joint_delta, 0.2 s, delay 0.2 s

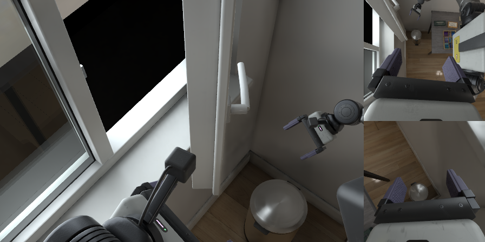R joints -3 69 -18 92 118 -43 84, 448 -457 1025, 47 61 -64, 88 -38 29, 92. L joints 109 33 -49 94 -50 94 -13, 390 94 1653, -8 -69 -72, -99 14 -3, 94. Torso joints 702. Camera 270 218 2167, 37 -38 -85, -76 -64 -4

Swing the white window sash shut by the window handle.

R634533470561424425569480
